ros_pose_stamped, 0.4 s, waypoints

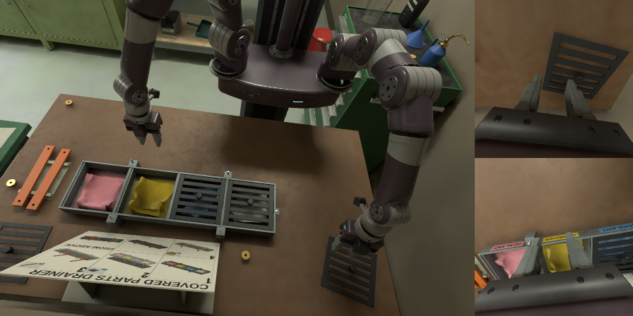R 327 -413 146, 0 0 -100, 1 100 0, 42. L 599 224 90, 20 -6 -98, 24 97 -1, 42. Base. Camera 774 -138 812, -53 2 -85, -9 99 8
right_pose: {position: {x: 0.3271, y: -0.4127, z: 0.1459}, orientation: {x: -0.003, y: -1.000, z: 0.001, w: 0.000}}
right_gripper: {position: 0.0424}
left_pose: {position: {x: 0.5987, y: 0.2243, z: 0.0905}, orientation: {x: 0.119, y: 0.987, z: -0.016, w: 0.103}}
left_gripper: {position: 0.0420}
base: {forward: 0.0000, left: 0.0000, turn_left: 0.000}

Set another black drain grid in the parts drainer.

right_pose: {position: {x: 0.3269, y: -0.4126, z: 0.1460}, orientation: {x: -0.003, y: -1.000, z: 0.001, w: 0.000}}
left_pose: {position: {x: 0.6251, y: 0.2766, z: 0.0635}, orientation: {x: 0.134, y: 0.985, z: -0.016, w: 0.104}}
base: {forward: 0.0000, left: 0.0001, turn_left: 0.000}
